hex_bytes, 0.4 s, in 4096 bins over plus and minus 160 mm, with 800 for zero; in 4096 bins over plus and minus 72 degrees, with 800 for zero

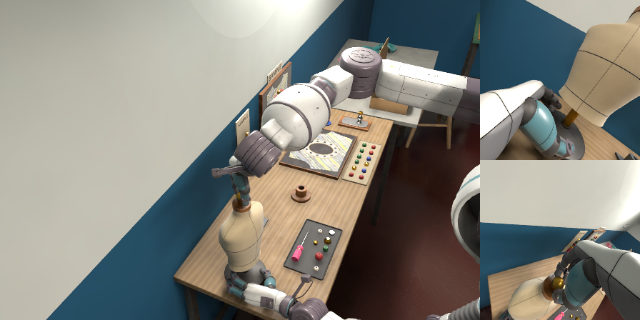R -21 783 858, 1 100 0, -18 0 98, 22, tips 19 34 153, 33 80 154, 9 73 153. L -11 1108 827, -27 37 89, 96 14 23, 79, tips 24 -10 154, 30 -108 155, 7 -112 155. Base. Camera 1919, -2 61 79, 100 4 0

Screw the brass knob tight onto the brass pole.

800800800800800800AB081978E8067FF8628017FE8D480D800800800800800800565800800800800800800800800800800800800
